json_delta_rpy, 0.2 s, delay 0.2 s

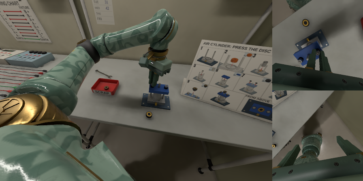R 464 -228 263, 0 0 -100, 0 -100 0, 110. L 478 216 131, 0 0 -100, 19 98 0, 12. Base. Head 42 44. Camera 182 54 395, 54 48 -69, 67 -75 0

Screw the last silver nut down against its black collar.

{"left": {"rotation": {"roll": -0.1, "pitch": 0.0, "yaw": -23.4}, "grip": 0.00}}
